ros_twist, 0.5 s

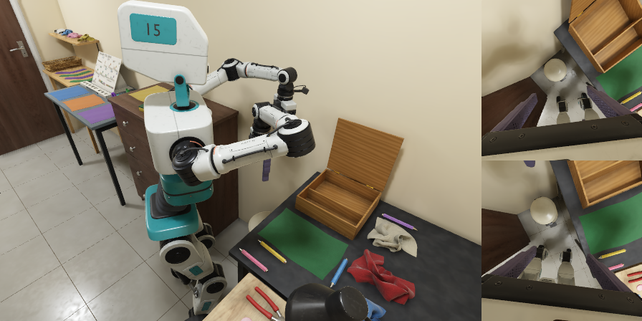R 339 -52 206, -1 0 -100, 0 -100 0, 128. L 492 79 277, 0 0 -100, 0 -100 0, 128. Base. Camera 2 -897 883, 24 78 -58, 96 -29 0

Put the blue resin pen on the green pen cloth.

right_twist: {linear: {x: 0.001, y: 0.001, z: 0.000}, angular: {x: 0.00, y: 0.00, z: 0.00}}
right_gripper: {position: 0.128}
left_twist: {linear: {x: 0.000, y: 0.001, z: 0.000}, angular: {x: 0.00, y: 0.00, z: 0.00}}
left_gripper: {position: 0.128}
cmd_vel: {linear: {x: 0.080, y: -0.003}, angular: {z: -0.166}}
